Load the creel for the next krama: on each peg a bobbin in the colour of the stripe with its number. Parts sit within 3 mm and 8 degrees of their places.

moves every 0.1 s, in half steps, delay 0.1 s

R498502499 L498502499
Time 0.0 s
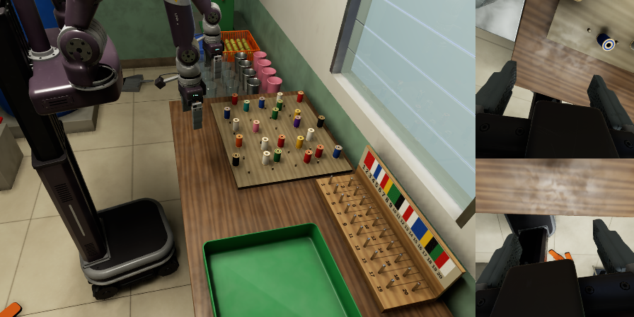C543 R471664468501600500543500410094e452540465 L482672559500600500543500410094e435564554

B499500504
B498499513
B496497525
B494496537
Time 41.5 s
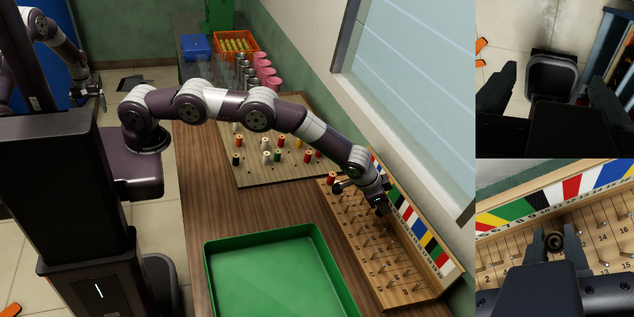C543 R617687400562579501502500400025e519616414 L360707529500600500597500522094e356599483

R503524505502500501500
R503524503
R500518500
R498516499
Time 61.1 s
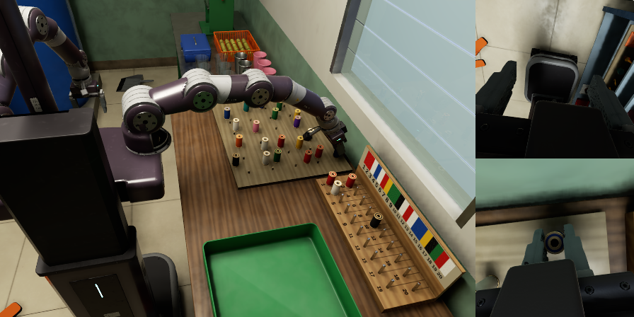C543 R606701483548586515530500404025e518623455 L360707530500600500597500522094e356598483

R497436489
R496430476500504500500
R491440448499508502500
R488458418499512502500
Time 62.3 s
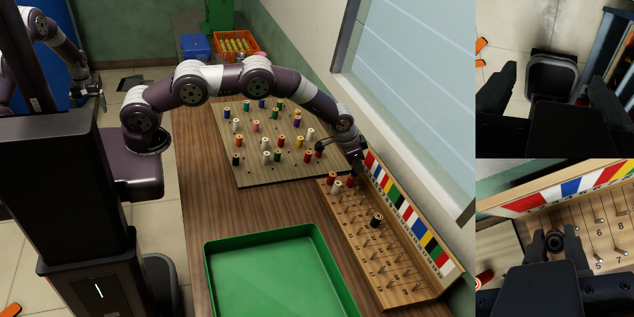C543 R609687436549587502504500400025e518609433 L360707529500600500597500522094e356598483

R507504475
hold
hold
hold
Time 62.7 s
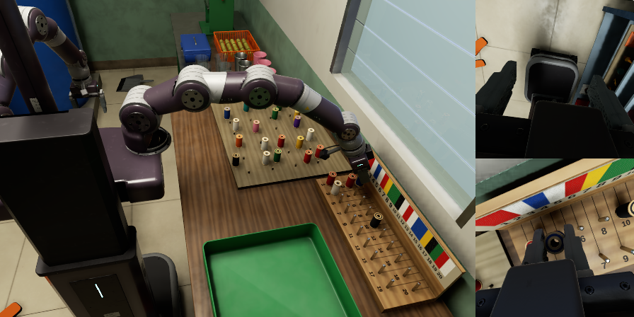C543 R610688432550587501502500400025e518610431 L360707530500600500597500522094e356598483

hold
hold
R498500501
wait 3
R501508498
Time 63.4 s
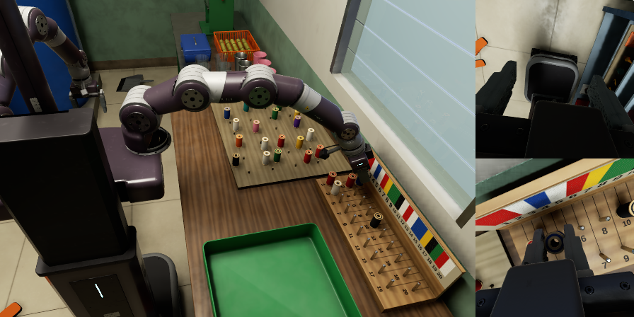C543 R610688432550587501502500400025e518610432 L360707530500600500597500522094e356598483

R501516498498500499500
R501518498
R498516499
R496516499
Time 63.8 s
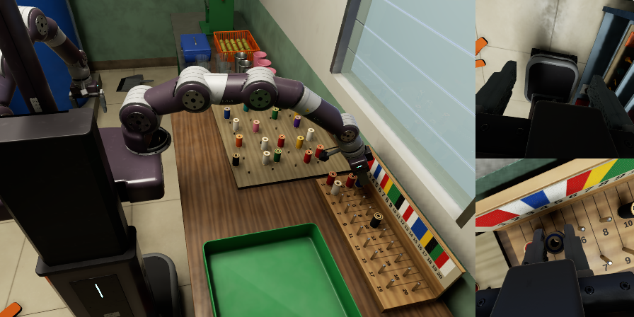C543 R611691432550587500502499400025e519613432 L360707530500600500597500522094e356598483

R496520499
R498526499
R498530499
R498532499
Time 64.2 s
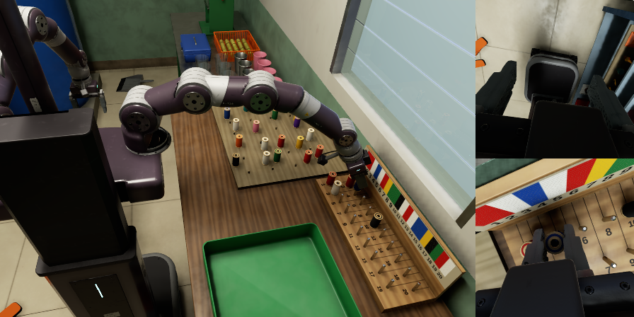C543 R611697432550587500502499400025e520616432 L360707530500600500597500522094e356598483

R498530499
R498524499
R498514499
hold
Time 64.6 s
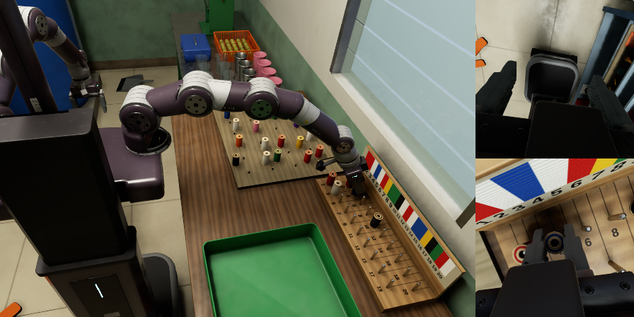C543 R611702432550587500502499400025e521620432 L360707530500600500597500522094e356598483

hold
hold
R499500498500500500510
R499500498500500500505
hold
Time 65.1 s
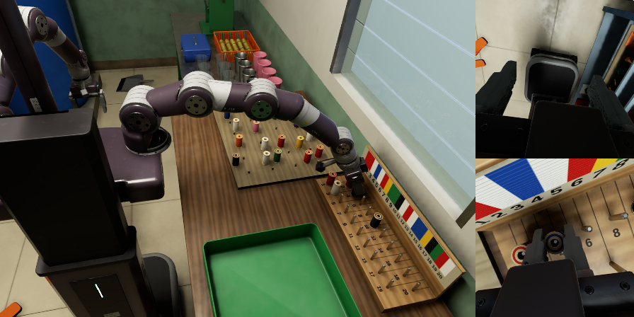C543 R611702432550587500502499400035e521620432 L360707530500600500597500522094e356598483

hold
R500494500
R498484499
R498470499
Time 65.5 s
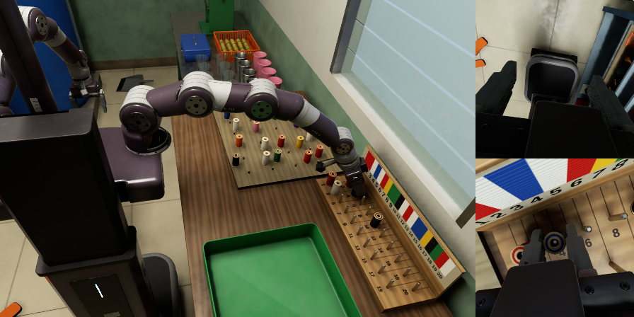C543 R611701432550587500502499400030e520619432 L360707530500600500597500522094e356598483

R498458499
R496454509500498500500
R489458526500496500500
R480468553500492500504
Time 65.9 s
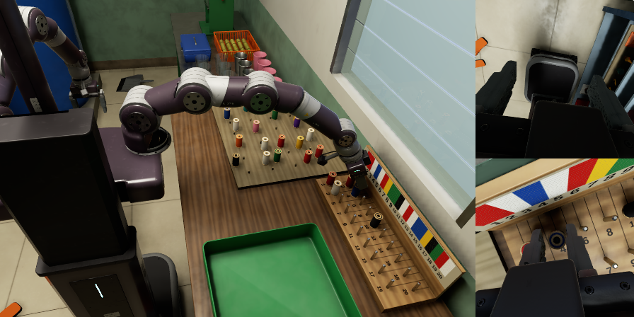C543 R610691435550587501503499400030e519612433 L360707529500600500597500522094e356598483

R470484581501486502500
R463494600501482504500
R459498607499480504500
R461500608499480504500
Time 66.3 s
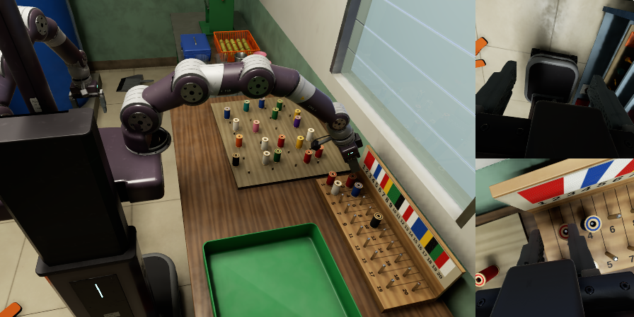C543 R604689452548587506514499401034e515605442 L360707530500600500597500522094e356598483

R460502605501482504500
R460502605500482506500
R462502606500480506500
R462508606501480504500
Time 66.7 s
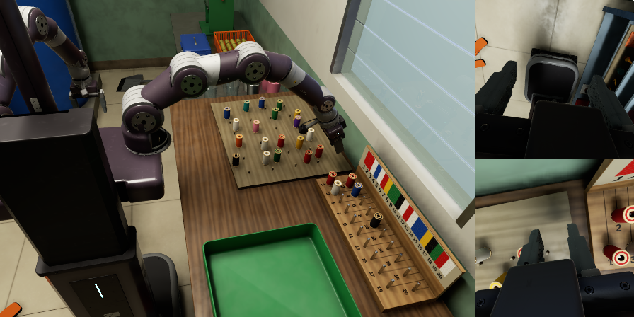C543 R594689478543589513529499404034e512604453 L360707530500600500597500522094e356598483

R463518602501480504500
R464524598499480504500
R467526593499482502500
R471520577502486501500
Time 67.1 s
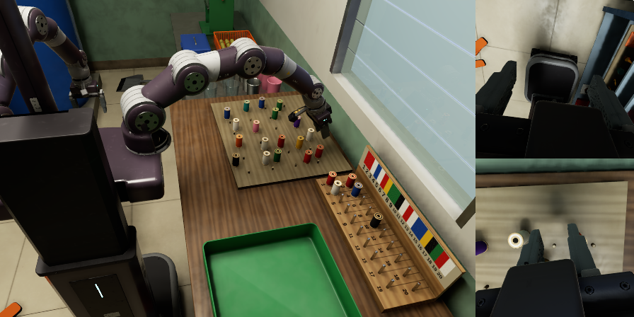C543 R587694500539591517542499409034e510608464 L360707530500600500597500522094e356598483

R478510554502490501500
R486504531500492500500
R495500511
hold
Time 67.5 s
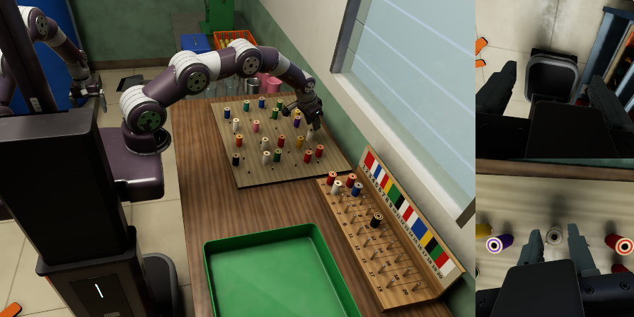C543 R584695508537591519547499412034e509610468 L360707530500600500597500522094e356598483

hold
R499500498
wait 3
R499500498
hold
hold
R499510498
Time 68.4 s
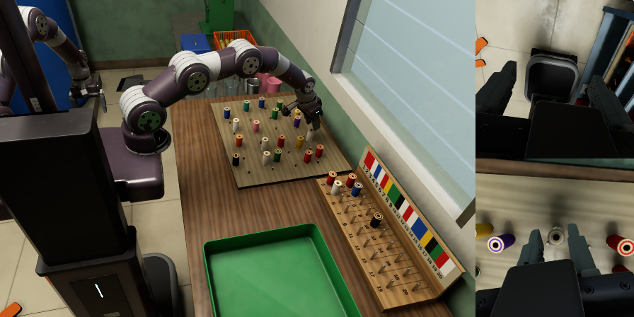C543 R584695508538591520548500412034e509610468 L360707530500600500597500522094e356598483

R499522498
R499534498
R499538498
R498534499
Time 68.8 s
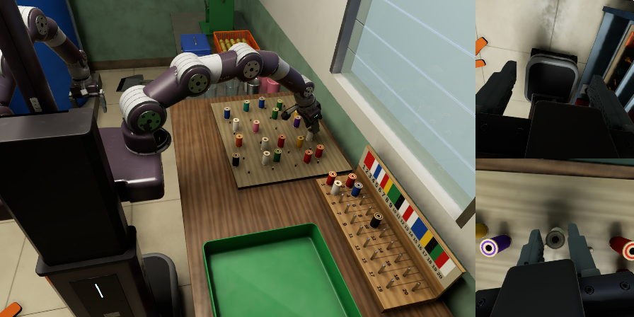C543 R584702508537591520548500412034e510614468 L360707530500600500597500522094e356598483

R498524499
R499514498
R499506498
hold
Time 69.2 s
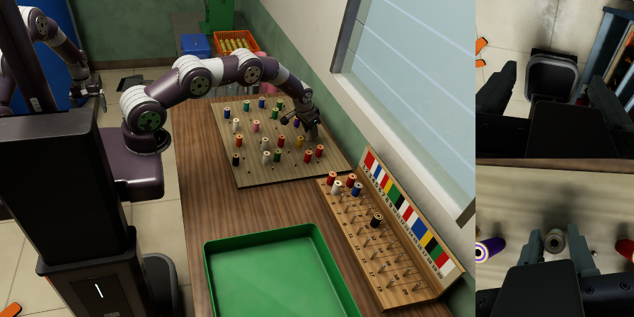C543 R584705508538591520548500412034e510617468 L360707530500600500597500522094e356598483

R498502499502500501488
hold
R499500498
hold
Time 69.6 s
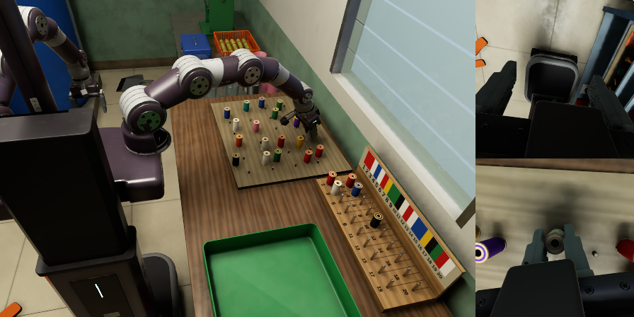C543 R584706508537591520548500412025e511617468 L360707530500600500597500522094e356598483

R499500498500500500496
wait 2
R499490498
R499478498
R498462499
R499448498
